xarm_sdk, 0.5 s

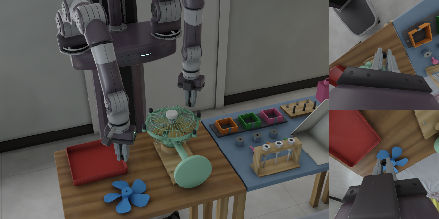R 520 -123 864, -1 0 -100, 48 88 0, 14. L 300 207 874, -1 -1 -100, 67 74 -1, 14. Base. Camera 1607 -294 1792, -79 24 -56, 30 95 -3
right.set_servo_cartesian([520.1, -122.8, 863.7, -179.8, -0.8, 151.2])
right.set_gripper_position(123)
left.set_servo_cartesian([300.1, 206.8, 874.3, -179.3, -0.2, 138.0])
left.set_gripper_position(123)
base.move(0.0, 0.0, 0.0)

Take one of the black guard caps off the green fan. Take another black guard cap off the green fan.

right.set_servo_cartesian([535.4, -234.5, 794.9, -179.7, -0.2, 152.1])
right.set_gripper_position(0)
left.set_servo_cartesian([298.0, 229.4, 782.9, -179.6, -0.1, 123.2])
left.set_gripper_position(0)
base.move(-0.1, 0.1, 0.0)
